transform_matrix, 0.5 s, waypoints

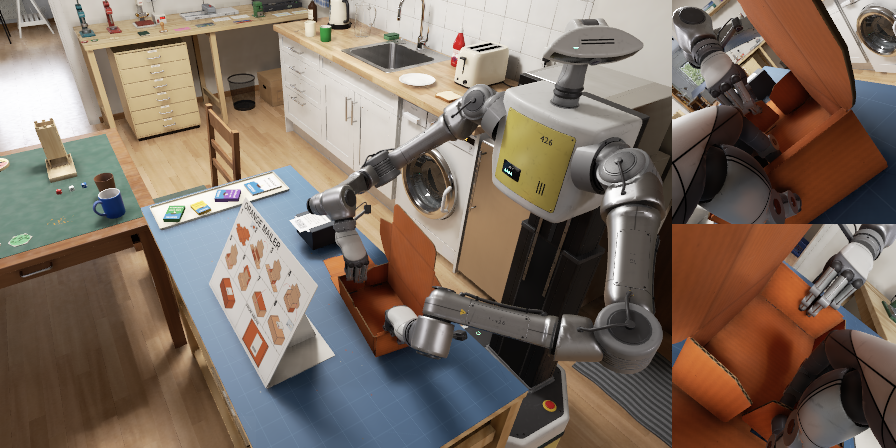R 567 -131 55, 5 -1 -100, 11 99 0, 0, tips 18 42 123, 19 59 124, 7 47 80, -11 44 71. L 575 105 50, -1 -24 -97, 13 96 -24, 3, tips 17 -43 133, 25 -63 135, 6 -63 134, -11 -47 60. Base. Camera 1075 748 992, -37 -72 -59, -89 46 -1
right matrix: -0.993 0.111 0.050 0.567 0.111 0.994 -0.008 -0.131 -0.050 -0.003 -0.999 0.055; gripper: 0.000; thumb: 0.018 0.042 0.123; index: 0.019 0.059 0.124; middle: 0.007 0.047 0.080; ring: -0.011 0.044 0.071
left matrix: -0.991 0.130 -0.007 0.575 0.128 0.962 -0.241 0.105 -0.024 -0.239 -0.971 0.050; gripper: 0.003; thumb: 0.017 -0.043 0.133; index: 0.025 -0.063 0.135; middle: 0.006 -0.063 0.134; ring: -0.011 -0.047 0.060
base: 0.000 0.000 0.000

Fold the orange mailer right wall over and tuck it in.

right matrix: -0.993 0.112 0.049 0.567 0.112 0.994 -0.008 -0.131 -0.049 -0.003 -0.999 0.053; thumb: 0.021 0.070 0.107; index: 0.025 0.034 0.106; middle: 0.007 0.047 0.075; ring: -0.011 0.044 0.066
left matrix: -0.992 0.121 -0.029 0.573 0.124 0.963 -0.237 0.106 -0.001 -0.239 -0.971 0.046; gripper: 0.000; thumb: 0.022 -0.079 0.113; index: 0.022 -0.045 0.127; middle: 0.005 -0.046 0.125; ring: -0.011 -0.046 0.061
